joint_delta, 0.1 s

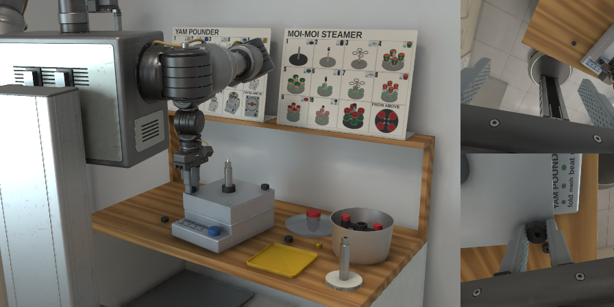R joints 90 4 -117 95 -63 -3 103, 470 -49 142, 0 0 -100, -98 21 0, 23. L joints 143 16 -140 71 -85 56 124, 559 297 590, 0 0 -100, 0 -100 0, 110. Torso joints 923. Camera -965 -808 703, 88 39 -27, 39 -92 -3

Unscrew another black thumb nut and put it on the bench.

R525485455504545520239477 L498502502502502497503500 T502
